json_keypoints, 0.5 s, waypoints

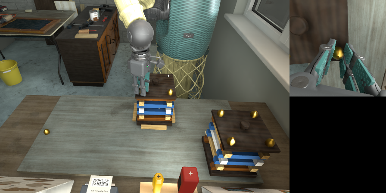R 697 -224 1048, 0 1 -100, 96 -29 0, 21. Base. Camera 1261 -151 1514, -74 -8 -67, -11 99 0
{"arm": {"points": [697.0, -225.2, 1168.1, 677.8, -218.4, 1048.1, 716.6, -230.3, 1048.1]}, "base": [0.0, 0.0, 0.000]}

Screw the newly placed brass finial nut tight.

{"arm": {"points": [697.4, -224.7, 1169.8, 695.8, -214.3, 1049.8, 700.5, -233.8, 1049.7]}}
